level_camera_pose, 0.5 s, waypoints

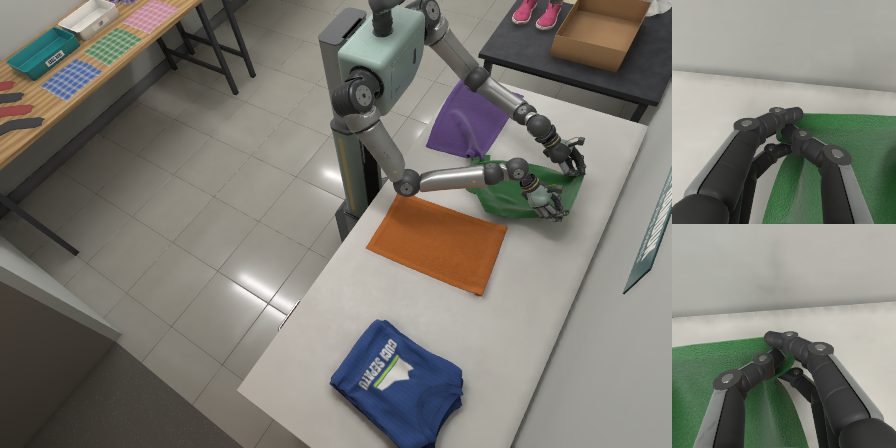R 581 1349 817, 64 65 -41, -54 1 -84, 1, tips 0 -8 142, 23 -11 141, 0 11 149, -23 -6 142. L 693 1355 998, 63 65 -41, -54 -1 -84, 0, tips 0 6 143, 23 11 141, 0 -12 149, -23 6 142. Base. Camera 2266, -12 84 53, 99 14 0
R645837454564565459446501416001t500500500i500500500m500500500r500500500 L673839499563565459446499416000t500500500i500500500m500500500r500500500 B500500500

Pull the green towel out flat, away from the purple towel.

R655848448561569462446501416000t500517491m500481492r500497499 L683849494560569460446499416000t500484490i500499500m500520492r500502499
